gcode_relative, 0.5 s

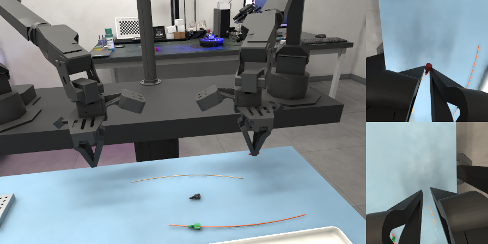R 399 -130 65, 1 -1 -100, -100 -9 -1, 14. L 425 198 67, 6 3 -100, 99 -16 5, 10. Camera 868 -2 365, -89 11 -44, 14 99 -3

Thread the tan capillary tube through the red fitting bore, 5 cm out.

T2 G91 G1 X-62.7 Y-110.5 Z29.1 A16.1 B-28.3 C-6.5 S4.3
